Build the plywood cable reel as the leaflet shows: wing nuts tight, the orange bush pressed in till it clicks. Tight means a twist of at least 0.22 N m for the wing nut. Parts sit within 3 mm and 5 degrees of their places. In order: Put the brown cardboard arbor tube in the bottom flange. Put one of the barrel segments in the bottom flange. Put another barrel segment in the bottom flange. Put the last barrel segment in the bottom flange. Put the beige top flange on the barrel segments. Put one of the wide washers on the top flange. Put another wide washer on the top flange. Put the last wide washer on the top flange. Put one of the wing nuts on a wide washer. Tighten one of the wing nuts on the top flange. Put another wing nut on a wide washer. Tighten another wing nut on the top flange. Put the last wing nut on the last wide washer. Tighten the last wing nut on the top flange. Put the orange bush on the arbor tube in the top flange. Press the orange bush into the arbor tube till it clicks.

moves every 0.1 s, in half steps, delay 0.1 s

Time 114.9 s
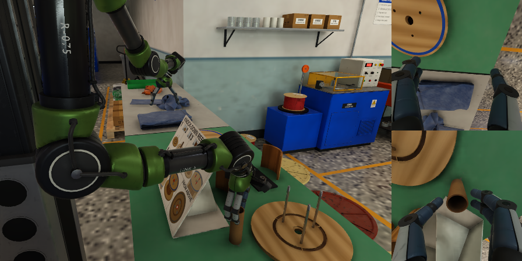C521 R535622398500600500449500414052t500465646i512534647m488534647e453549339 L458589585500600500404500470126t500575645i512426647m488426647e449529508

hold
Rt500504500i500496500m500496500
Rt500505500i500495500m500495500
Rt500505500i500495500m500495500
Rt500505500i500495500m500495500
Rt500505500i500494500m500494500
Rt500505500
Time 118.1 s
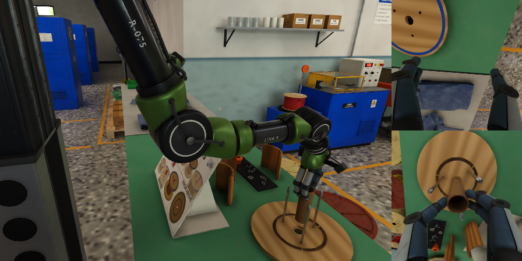C521 R587609406500600500422500437030t500476644i512524646m488524646e494544359 L458589585500600500404500470126t500575645i512426647m488426647e449529508

hold
hold
R499510499499500501500
R499522499
R499532499497500503500
R499534499497500503500
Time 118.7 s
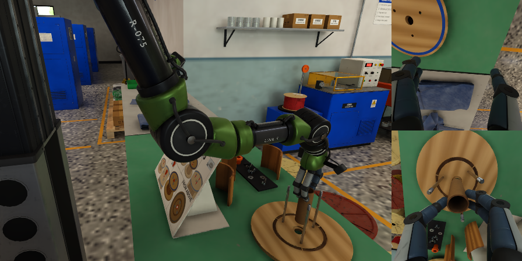C521 R587611406499600500422499437030t500476644i512524646m488524646e495544359 L458589585500600500404500470126t500575645i512426647m488426647e449529508

R499534499
R497534497
R499532499
R499528499
R500520497
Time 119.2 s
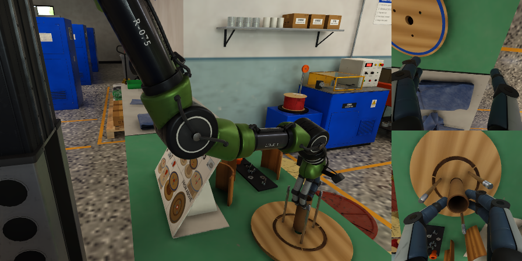C521 R587618406498600498422497437030t500476644i512524646m488524646e497542361 L458589585500600500404500470126t500575645i512426647m488426647e449529508

hold
hold
R497500497
hold
hold
hold
